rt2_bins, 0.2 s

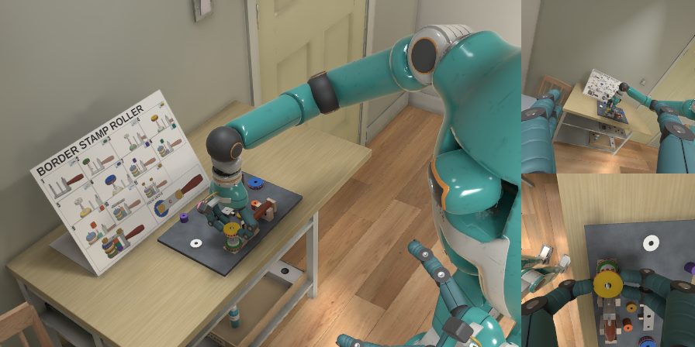R 431 -371 57, 2 0 -100, 54 -84 1, 32, tips 0 -26 129, 12 23 131, -12 23 131. L 389 162 392, 38 -92 -7, -83 -37 43, 126, tips 0 75 145, 12 -74 147, -12 -74 147. Base. Camera 689 583 993, -26 -74 -62, -93 37 -5

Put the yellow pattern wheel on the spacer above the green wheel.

0 128 128 125 128 128 128 219 128 128 128 128 128 128 128 128 128 128 128 128 128 128 128 0 128 128 128 128 128 128 128 128 128 128 128 128
